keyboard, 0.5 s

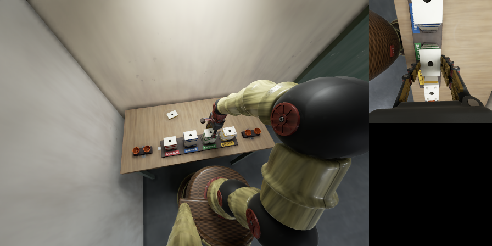R 178 746 352, -1 100 0, -17 0 98, 57. Camera 1723, 0 87 49, 100 0 0

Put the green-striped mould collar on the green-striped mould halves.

> f1 x10
